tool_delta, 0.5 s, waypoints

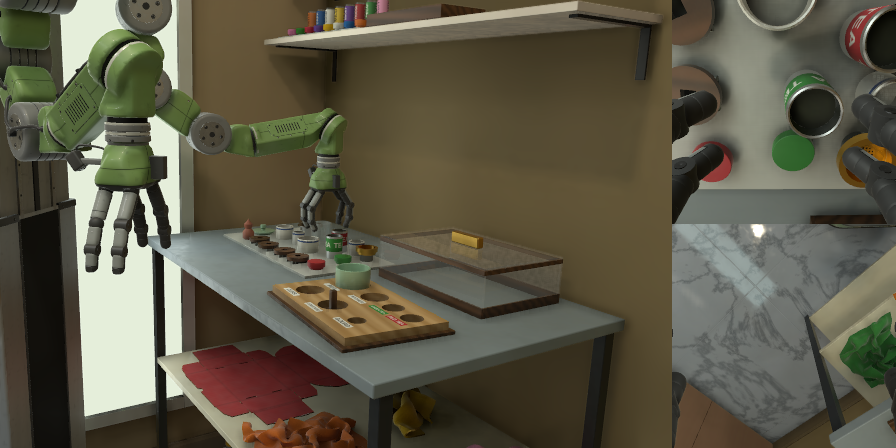R -280 220 880, 0 100 0, 16 0 99, 126, tips 18 -74 147, 18 74 147, -18 74 147, -18 -74 147. L -13 325 1663, 0 100 6, 85 -3 52, 79, tips 19 47 147, 18 -48 146, -18 -47 146, -18 47 147. Base. Camera 429, 1 19 98, 100 -3 0

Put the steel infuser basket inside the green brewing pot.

R500500500 L678564508505497451501t500500500i500499500m500500500r500500500 B500500500
